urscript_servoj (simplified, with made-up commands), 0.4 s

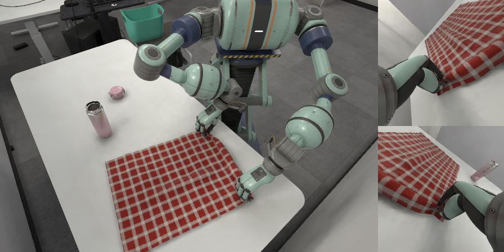R joints 94 39 -117 132 64 -105 163, 394 -218 18, -1 1 -100, 38 -92 -2, 0, tips 16 45 121, 22 57 125, 4 54 124, -12 52 122. L joints 74 1 -80 50 82 -49 -29, 663 -110 16, 12 1 -99, -34 94 -3, 0, tips 17 -46 121, 21 -59 125, 4 -53 123, -12 -53 122. Torso joints 258. Camera 960 -335 740, -64 5 -77, 5 100 2
right: servoj([1.6374, 0.6824, -2.0367, 2.3062, 1.1236, -1.8300, 2.8472])
right: rq_move(255)
right: set_thumb([0.016, 0.045, 0.121])
right: set_index([0.022, 0.057, 0.125])
right: set_middle([0.004, 0.054, 0.124])
right: set_ring([-0.012, 0.052, 0.122])
left: servoj([1.2957, 0.0217, -1.3880, 0.8793, 1.4377, -0.8556, -0.4988])
left: rq_move(255)
left: set_thumb([0.017, -0.046, 0.121])
left: set_index([0.021, -0.059, 0.125])
left: set_middle([0.004, -0.053, 0.123])
left: set_ring([-0.012, -0.053, 0.122])
set_torso([0.258])

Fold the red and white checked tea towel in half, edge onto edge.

right: servoj([1.7697, 0.9913, -1.9979, 2.4159, 1.1710, -1.6565, 2.4249])
right: set_thumb([0.018, 0.059, 0.115])
right: set_index([0.020, 0.044, 0.120])
right: set_middle([0.004, 0.051, 0.122])
left: servoj([1.3652, 0.0809, -1.4334, 1.0433, 1.4473, -0.9112, -0.3037])
left: set_thumb([0.016, -0.048, 0.120])
left: set_index([0.021, -0.052, 0.123])
left: set_middle([0.004, -0.053, 0.124])
left: set_ring([-0.012, -0.052, 0.122])
